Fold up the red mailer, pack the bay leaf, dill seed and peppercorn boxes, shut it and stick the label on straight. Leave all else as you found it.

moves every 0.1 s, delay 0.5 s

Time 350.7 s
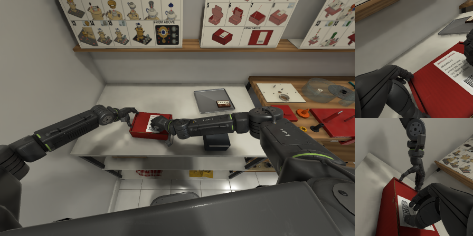C554 R471646339466591523424459551017t513525605i518554605m503554605r489555603l477557592e573589309 L438647354524597500483504402080t513507603i518411604m504410605r489410603l477413586e388582270 E492554

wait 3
Rt502492500 Lm495501502
hold
hold
R500501500t501493501 L500509499
R500498500 L500506499
R500493500t501493502 L500501499
R500487500 L500495499t500503501e499492504
R500485500t500497501 L500492498t500504501m496500501
R500486500t499504500 L500491498m497500500
Rt499506499 L500491498
R501494498t499506499 Lm501500499
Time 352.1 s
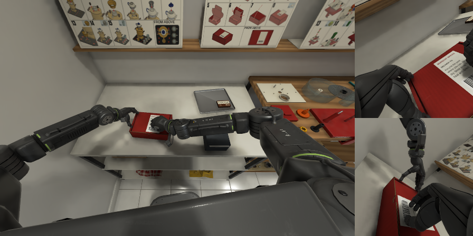C554 R471646338466591523424459551019t513522604i518554605m503554605r489555603l477557592e573589309 L438647353524597500483504402080t513507603i518411604m503410606r489410603l477413586e388581270 E492554

R501497498 Lm502500499
hold
Lm503500499
hold
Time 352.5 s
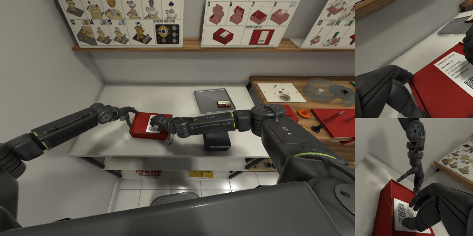C554 R471642337466591522424460551022t513519605i518554605m503554605r489555603l477557592e575586308 L439645352524597497483501401080t512510603i518411604m500411607r489410603l477413586e387579268 E492554

hold
hold
hold
L501500498
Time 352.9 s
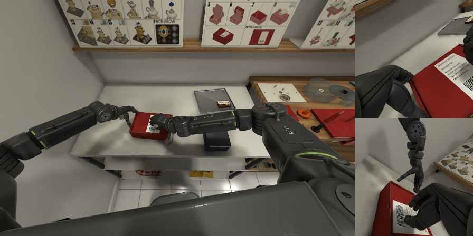C554 R471641337466591523424459551017t513524604i518554605m503554605r489555603l477557592e575586309 L439644352524597496483500401080t513510603i518411604m502411606r489410603l477413586e387579269 E492554

hold
hold
L501499498
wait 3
R505491499t500495500i500506500m500506500r500506500l500505500 L499492498501501500500
R511482500500501500500t500489500i500511500m500511500r500510500l500511500 L494484497502502501500
R529473502499502499500t500484500i500516500m500516500r500513500l500516500e526473502 L483474493505505502500
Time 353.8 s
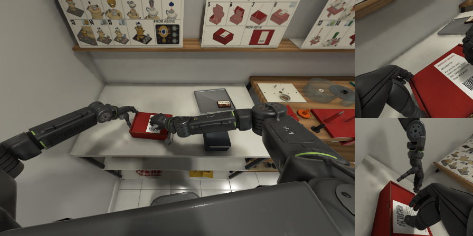C554 R471641337466591523424459551017t513524604i518554605m503554605r489555603l477557592e575586308 L439644351524597496483500401080t513510603i518411604m504411605r489410603l477413586e387579269 E492554

R548470502499503498500t500482500i500518500m500518500r500516500l500514500e541465496 L469468489508509503500
R567470504498504497500t500481500i500518500m500518500r500517500l500513498 L454467483511513503500
R579472504498505497500t500482499i500518499m500518500r500517499l500512496 L443468479514516503500
R586475505497505497500t500486498i500513499m500514500r500515499l500512494 L436469477516517504500
R588476505497505496500i500508499r500511499l500507496 L432470477518518504500
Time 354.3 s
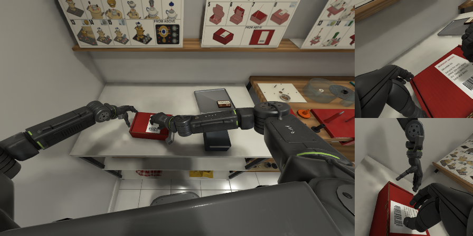C554 R474637337467592523424460551036t513515605i518564605m503564605r489564603l477567592e578583309 L437640351523597497481502402080t513510603i518411604m504411605r489410603l477413586e385577267 E492554

R588477505497505496500t500496499l499505497e557454458 L432472477518518504500
R585477505497505496500 L435473478517518504500
R573480504497504498500 L445477482515515504500
R557484503497504498500 L458482486511511503500
